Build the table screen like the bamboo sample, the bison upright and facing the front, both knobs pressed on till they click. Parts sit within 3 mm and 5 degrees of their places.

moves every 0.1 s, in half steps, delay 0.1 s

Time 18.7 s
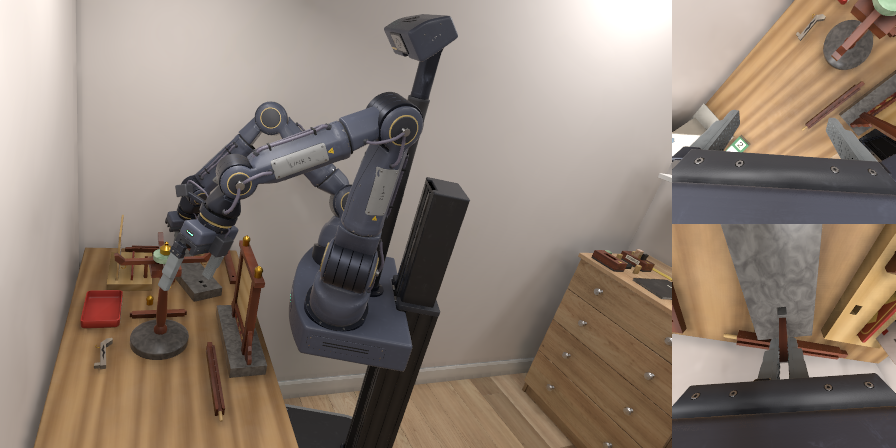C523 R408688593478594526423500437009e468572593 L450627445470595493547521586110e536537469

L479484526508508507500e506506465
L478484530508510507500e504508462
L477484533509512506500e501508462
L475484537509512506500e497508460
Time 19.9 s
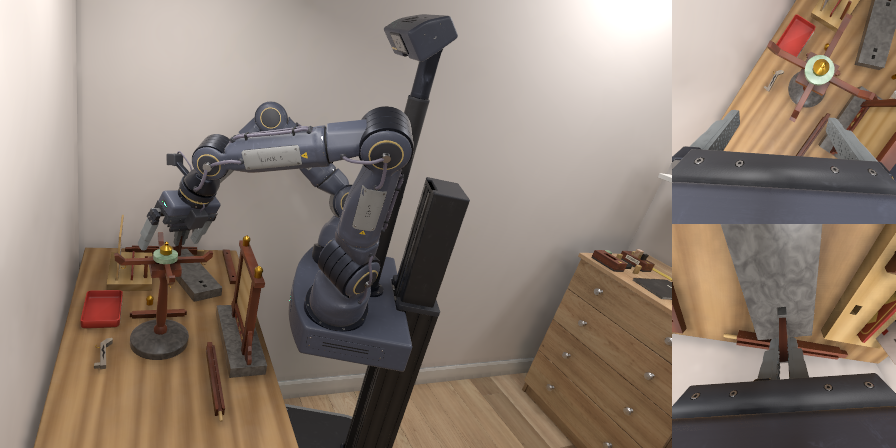C523 R408688593478594526423500437009e468572593 L435621469465592518567511573110e529542449

L482504572502518496500e450504501
L484506571499518496500e451506505
L486506571498518497500e451504512
L489508571496518498500e453502518
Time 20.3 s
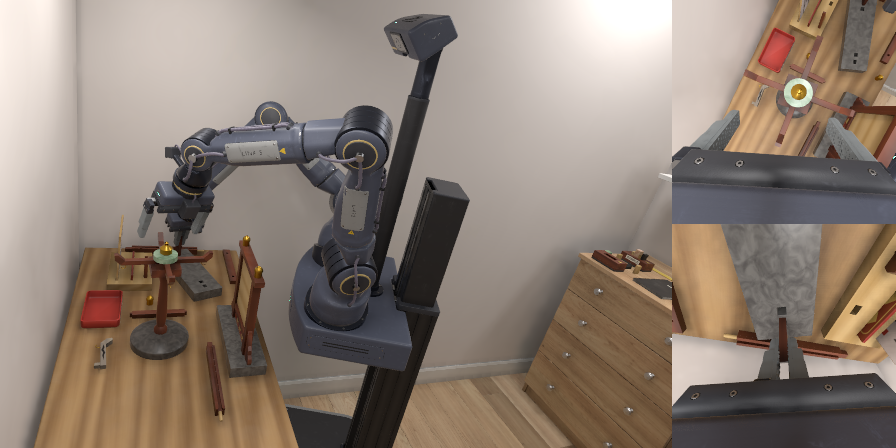C523 R408688593478594526423500437009e468572593 L431622482471593523576508564110e520543448

L494506570493518498500e455500524
L497506568492516499500e459500529
L497506565492516499500e466500534
L501506560492514499500e470500536
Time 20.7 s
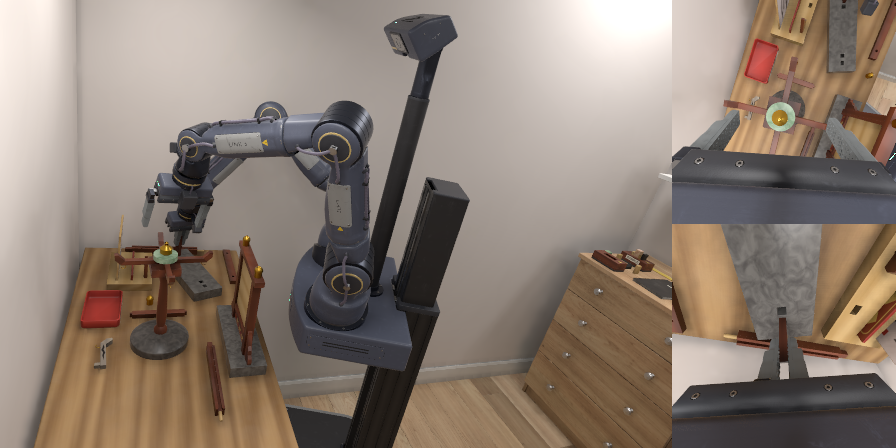C523 R408688593478594526423500437009e468572593 L428624497475594522584509554110e511543453

L501504557492512499500e474498538
L502502552491512502500e478496537
L504502548491512502500e482496536
L504502542491510502500e486498534
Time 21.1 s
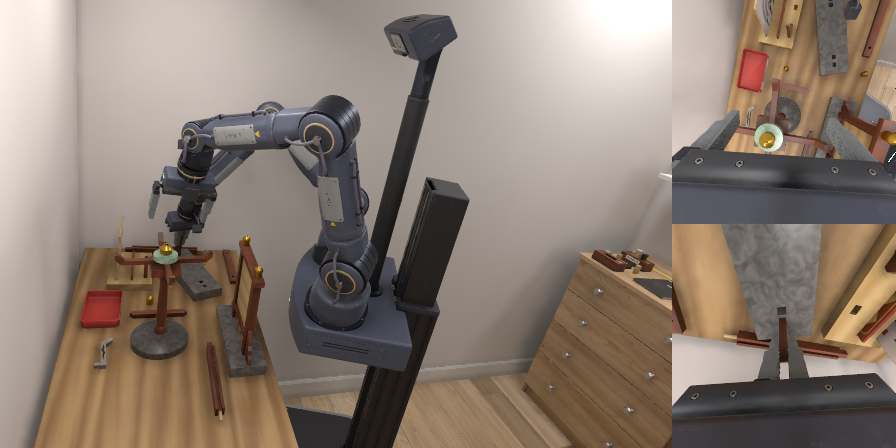C523 R408688593478594526423500437009e468572593 L428625509478596518588512545110e505543461

L505500536491508502500e489498531
L504500532494506502500e492498526
L504498525497506502500e496498521
L503498518497504502500
